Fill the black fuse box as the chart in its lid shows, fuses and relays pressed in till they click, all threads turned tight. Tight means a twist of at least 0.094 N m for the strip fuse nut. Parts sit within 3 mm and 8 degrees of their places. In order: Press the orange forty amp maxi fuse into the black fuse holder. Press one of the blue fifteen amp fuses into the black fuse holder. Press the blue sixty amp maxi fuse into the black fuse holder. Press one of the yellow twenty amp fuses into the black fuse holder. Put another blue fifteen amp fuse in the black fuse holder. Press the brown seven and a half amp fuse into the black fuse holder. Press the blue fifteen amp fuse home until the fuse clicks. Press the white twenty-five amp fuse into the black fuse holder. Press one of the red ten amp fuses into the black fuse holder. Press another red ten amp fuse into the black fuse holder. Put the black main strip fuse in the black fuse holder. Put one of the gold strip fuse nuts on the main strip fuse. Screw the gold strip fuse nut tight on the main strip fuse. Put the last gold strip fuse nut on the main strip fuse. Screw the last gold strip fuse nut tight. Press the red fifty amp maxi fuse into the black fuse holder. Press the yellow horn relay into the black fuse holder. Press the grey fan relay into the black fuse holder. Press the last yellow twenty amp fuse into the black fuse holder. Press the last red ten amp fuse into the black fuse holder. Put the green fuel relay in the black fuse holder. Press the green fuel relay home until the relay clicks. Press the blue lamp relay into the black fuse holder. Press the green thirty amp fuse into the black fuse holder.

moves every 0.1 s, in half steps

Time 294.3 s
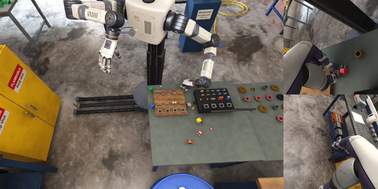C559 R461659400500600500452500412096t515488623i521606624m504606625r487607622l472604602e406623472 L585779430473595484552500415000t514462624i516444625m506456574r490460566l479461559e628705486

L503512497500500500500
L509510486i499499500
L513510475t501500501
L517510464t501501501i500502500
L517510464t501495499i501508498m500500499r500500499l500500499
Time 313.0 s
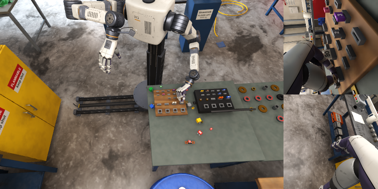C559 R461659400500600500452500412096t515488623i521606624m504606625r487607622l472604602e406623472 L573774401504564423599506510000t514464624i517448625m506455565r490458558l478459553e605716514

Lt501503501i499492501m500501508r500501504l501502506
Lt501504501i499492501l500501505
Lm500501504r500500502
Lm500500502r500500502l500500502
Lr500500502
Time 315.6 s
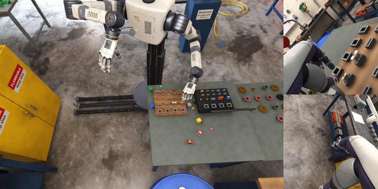C559 R461659400500600500452500412096t515488623i521606624m504606625r487607622l472604602e406623472 L576764399487592463547538580006t515469625i516438626m506456575r490460566l479461560e605716514

L508494491538452526500e478522489
L508494491538452524500e481522482
L509496492539452519500e492520475
L508498494537456518500e504516467
L505506494528466513500e499516470
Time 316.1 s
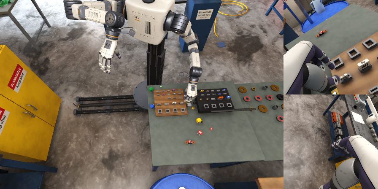C559 R461659400500600500452500412096t515488623i521606624m504606625r487607622l472604602e406623472 L578763398477597488502513599006t515469625i516438626m506456575r490460566l479461560e602721509

L502516494520476507500e488516480
L501514498e488512490
hold
L500500500500500500500
L500500500
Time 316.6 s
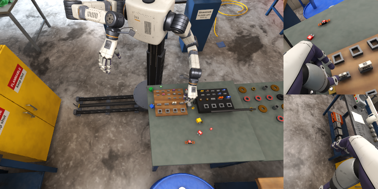C559 R461659400500600500452500412096t515488623i521606624m504606625r487607622l472604602e406623472 L578765397474597494491504600006t515469625i516438626m506456575r490460566l479461560e600724506

L498504499
L487518500e505498497
L476530498e508498494
L480536499e502500494
L490534499
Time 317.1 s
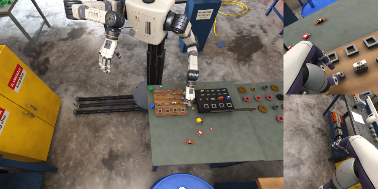C559 R461659400500600500452500412096t515488623i521606624m504606625r487607622l472604602e406623472 L575770397474596494491504600006t515469625i516438626m506456575r490460566l479461560e601724505

L497520500
L499506502
hold
Lt500494500i501506500
hold
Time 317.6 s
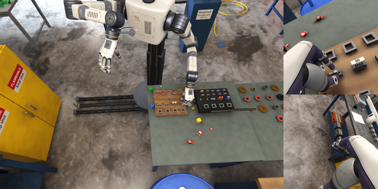C559 R461659400500600500452500412096t515488623i521606624m504606625r487607622l472604602e406623472 L575773397474596494491504600002t515466625i516441626m506456575r490460566l479461560e600724505

Lt499494500i500507500
Lt499495500i500507500
Lt500495500
L500492500t501497498i501505498m500500499
L500484500t501491497i501508497m500500498r500500499l500499499
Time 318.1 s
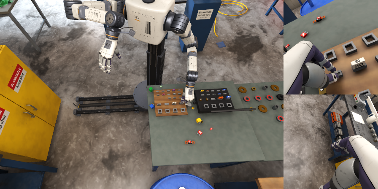C559 R461659400500600500452500412096t515488623i521606624m504606625r487607622l472604602e406623472 L575772397474596494491504600000t515464625i516447626m506456574r490460566l479461560e600724505

L500476500t502486494i502511495m500500497r500500497l501500497
L500472500t502483494i502510496m500500497l501499497
L500480500t502484494i502509496m500500497r500500497
Li502509496m500500497r500500497l501500497
Lt502485495i501509496m500500497l500500498
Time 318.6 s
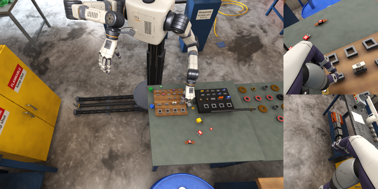C559 R461659400500600500452500412096t515488623i521606624m504606625r487607622l472604602e406623472 L575768397474596494491504600000t515464625i518449625m506456569r490460561l479461555e602723505

Lm500500497r500500497l500500498
L500496500i501508496m500500497r500500497l500500498
L500476500
L507454501i501508496m500500497r500499498l500499498
L537438505
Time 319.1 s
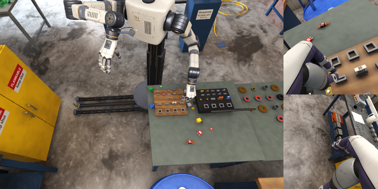C559 R461659400500600500452500412096t515488623i521606624m504606625r487607622l472604602e406623472 L576761397474596494491504600000t515464625i517449625m506456565r490460558l479460552e603722505

L569436511
L597460515m500499498r499499499l500499499
L615486518
L625498518e534450525
L627500517t503484495r500498499l500499499e507480519
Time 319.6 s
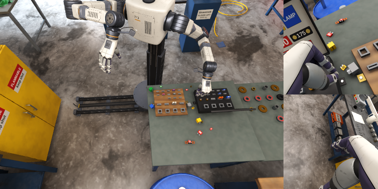C559 R461659400500600500452500412096t515488623i521606624m504606625r487607622l472604602e406623472 L605754402474596494491504600000t515464625i517449625m506455563r490458557l478459551e616708510

L625502518e490504509
L620502519e500498500
L622500519e503504490
L625500518e508506481
L624500517e518496476
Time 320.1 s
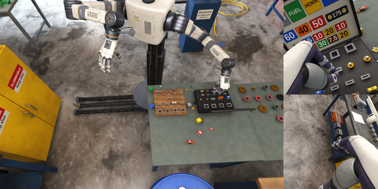C559 R461659400500600500452500412096t515488623i521606624m504606625r487607622l472604602e406623472 L637754407474596494491504600000t515464625i517449625m506455563r490457556l478458551e616709510

L621502517
L612512518
L598526517
L558540509
L522546502
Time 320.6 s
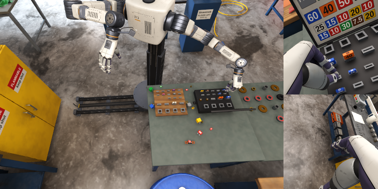C559 R461659400500600500452500412096t515488623i521606624m504606625r487607622l472604602e406623472 L661760411474596494491504600000t515464625i517449625m506455563r490457556l478458551e622707501

L501532498
L497512500
hold
hold
L510490501t502488496i501506498
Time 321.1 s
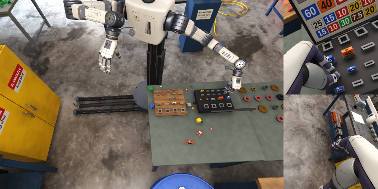C559 R461659400500600500452500412096t515488623i521606624m504606625r487607622l472604602e406623472 L661763412474596494491504600000t515464625i517449625m506455563r490457556l478458551e622708500

L517482501t501496499i500502500
L520476501t500501500i500499500
L517478501t500503500i499497501
L510486501t500504499i499495501
Lt501512499i498481500m500501505r500502504l500502503
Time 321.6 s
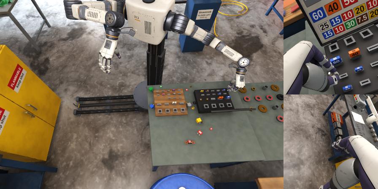C559 R461659400500600500452500412096t515488623i521606624m504606625r487607622l472604602e406623472 L665758412474596494491504600002t515468625i516447626m506455563r490457556l478458551e624706499

Lt500510499i498484499m500501506r500501503l500501503
L501500498t500503500i499490499r500502507l501502506
Lt500497500i500498499r500500504l501501503
Lt500496500m500500502r500500504l501502503
Lm500500502r500500502l501501503
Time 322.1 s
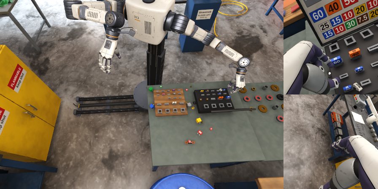C559 R461659400500600500452500412096t515488623i521606624m504606625r487607622l472604602e406623472 L665758412474596494491504600013t515473624i515434625m507456569r490459563l479461556e624706499

Li500501500m500500502r500500502
Lt500499500m500500502r500500502
Lm500500502r500501501l500500501
L499500502501500498500t500496500i500504500m500500504r500501501
L492500506503496490500t500496500i500504500
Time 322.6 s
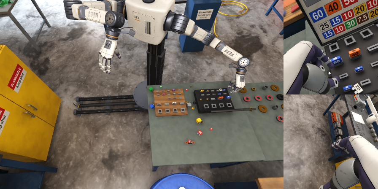C559 R461659400500600500452500412096t515488623i521606624m504606625r487607622l472604602e406623472 L665758412476597495491503600009t515470624i515436625m507457573r490460566l479461559e624706499

L483500512507492480500t500496500i500505500
L469498521510488466500t500498500i500502500e466512553
L459498528513484456500t500496499i501504499m500500499e450522560
L453498528511480449500t500498500i500502500m499500500e443524559
L457498524511482449500t500497499i501504499m500500499e442526548
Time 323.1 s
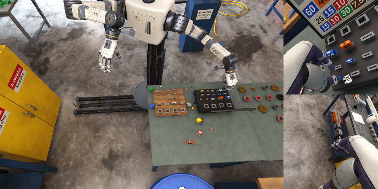C559 R461659400500600500452500412096t515488623i521606624m504606625r487607622l472604602e406623472 L657758418512599504477499597002t515466624i516441625m506456574r490460566l479461559e614709513

L469508518506486461500t500492498i501509498m500500497r500500497l500499498e451528527
L481518510504492477500t500499500i500501500m500500501r500500501l500499500e470516517
L493516505503496490500t500496499i500504499m500500499r500500499l500500499e491502508
Lt500505502i499494502m500500502r500500502l500500501
hold
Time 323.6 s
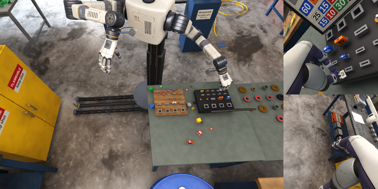C559 R461659400500600500452500412096t515488623i521606624m504606625r487607622l472604602e406623472 L654760420526596508471500596000t515463624i516444625m506456574r490460565l478461559e607712517

Li499495501
L500502500
L502518501500502500500
L503534500
L503538500
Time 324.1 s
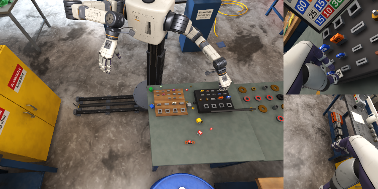C559 R461659400500600500452500412096t515488623i521606624m504606625r487607622l472604602e406623472 L654764420526596508472500596002t515466625i516441625m506456574r490460566l478461559e607713517

L503532500
L502518501
L499506502
hold
Lt500494500
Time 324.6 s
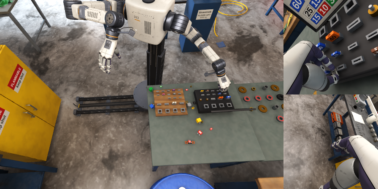C559 R461659400500600500452500412096t515488623i521606624m504606625r487607622l472604602e406623472 L654768421526596508472500596002t515466625i516440625m506456574r490460566l478461559e606714516

Lt500495499i500503499
Lt500491497i501508498m500500498r500500498l501500499
Lt501490496i502509497m500500497r500500497l501500497
L503498500t501491497i501508498m500500497
L503488500t501491497i501509497m500500497r500500497
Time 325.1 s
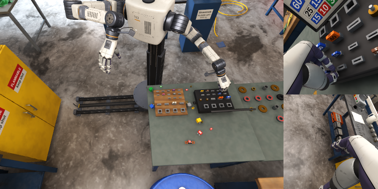C559 R461659400500600500452500412096t515488623i521606624m504606625r487607622l472604602e406623472 L654767421526596508472500596000t515461624i516444625m506456572r490460563l479461557e606714516

L500476500t501490497i501510497m500500497r500500497l500500498
L498464499t501489496i502511496m500500497l500500498
L498468499t502487496i502512496m500500497r500500497l500499498
L500482500
Lm500500497r500499497l500499498
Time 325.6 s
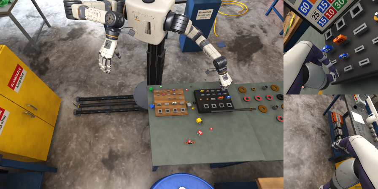C559 R461659400500600500452500412096t515488623i521606624m504606625r487607622l472604602e406623472 L654761421526596508472500596000t515461624i516444625m507456567r490460559l479460554e607712517

hold
Li502512495m500500497l500499498
Lm500500497r499499498l500499498
L498500499500502500500
L487498497502510501500
L471496491503518503500m500499499r500498499
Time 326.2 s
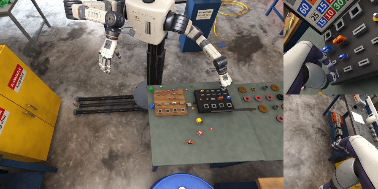C559 R461659400500600500452500412096t515488623i521606624m504606625r487607622l472604602e406623472 L653761420526596508475499597000t515461624i516444625m507456563r490459556l478458551e608711517

L452494486506530505500e518484500
L437492482511540506500e515492492
L429490480512546507500e516496484
L425488477511548509500e512504479
L424490479511550509500e520498475
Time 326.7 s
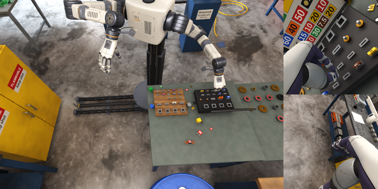C559 R461659400500600500452500412096t515488623i521606624m504606625r487607622l472604602e406623472 L637759415523597507511490599000t515461624i516444625m507455562r490457556l478458551e612709515

L424490476509550508500
L425490477509548508500
L427490478509548510500e528496461
L424490479509548510500e514512455
L425490477508548509500e517508449
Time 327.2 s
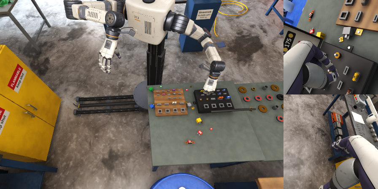C559 R461659400500600500452500412096t515488623i521606624m504606625r487607622l472604602e406623472 L616756409519598505554485583000t515461624i516444625m507455562r490457556l478458551e619708506

L423490477506550508500
L427490478508548506500
L427492475508550506500
L429496472506548508500
L430500468506548508500
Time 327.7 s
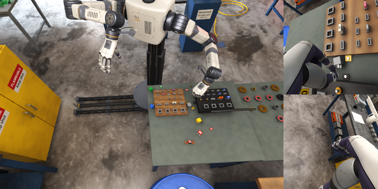C559 R461659400500600500452500412096t515488623i521606624m504606625r487607622l472604602e406623472 L596754402515599504586485549000t515461624i516444625m507455562r490457556l478458551e627706488

L432506466506550508500
L437512463504550508500
L441516459504548508500
L446520458505544507500
L452522460503542505500
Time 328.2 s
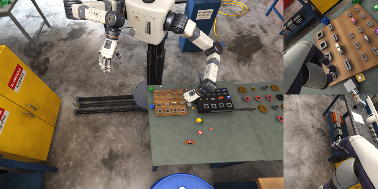C559 R461659400500600500452500412096t515488623i521606624m504606625r487607622l472604602e406623472 L580757392510599503599490505000t515461624i516444625m507455562r490457556l478458551e628705463

L457522461502540504500
L461522462501536506500
L461520465501534506500
L461520465502536504500
L458522463502538504500
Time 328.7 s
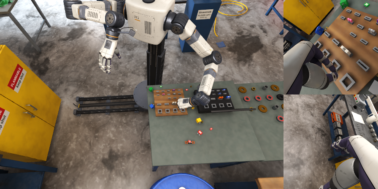C559 R461659400500600500452500412096t515488623i521606624m504606625r487607622l472604602e406623472 L569763381507600502595494471000t515461624i516444625m507455562r490457556l478458551e620707443

L454524459501540506500
L450526453501544506500
L447528451501548506500
L444530448501550506500
L446528450499550504500
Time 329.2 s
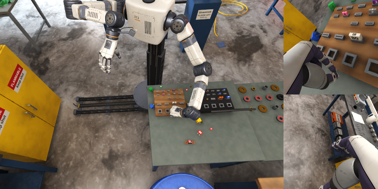C559 R461659400500600500452500412096t515488623i521606624m504606625r487607622l472604602e406623472 L556771369502600501575499434000t515461624i516444625m507455562r490457556l478458551e599711423

L452526455497544503500
L458526463497538503500
L474528478499524502500
L491526492
L501518498
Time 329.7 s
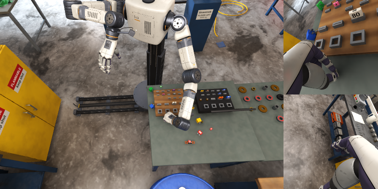C559 R461659400500600500452500412096t515488623i521606624m504606625r487607622l472604602e406623472 L547778361500600500554500416000t515461624i516444625m507455562r490457556l478458551e580708411

hold
hold
hold
L503500500
Li502511495
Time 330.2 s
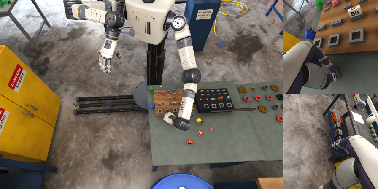C559 R461659400500600500452500412096t515488623i521606624m504606625r487607622l472604602e406623472 L547779361500600500554500416000t515461624i516444625m507455562r490457556l478458551e580708411

Lt501492497i501507497m500500502r500501502l500501501
Lt501500499i500500499m500501507r500502506l501502505
Lt500506500i499496501r500501506
Lt500507501i499495501r500502508l501501507
Lt500506501i499495501m499500502r500501505
